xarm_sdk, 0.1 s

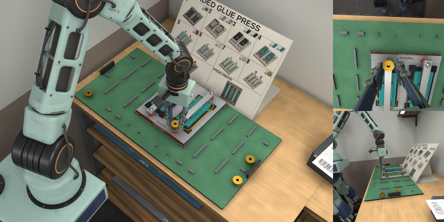R 435 -100 80, 0 0 -100, -17 98 0, 27. Base. Camera -250 -516 1137, 52 34 -78, 56 -83 1
arm.set_servo_cartesian([434.8, -99.9, 79.7, -179.9, -0.2, -170.1])
arm.set_gripper_position(167)
base.move(0.0, 0.0, 0.0)

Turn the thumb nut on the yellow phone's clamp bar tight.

arm.set_servo_cartesian([431.5, -98.7, 76.9, -179.3, -0.9, -197.6])
arm.set_gripper_position(120)
base.move(-0.1, 0.2, 0.0)
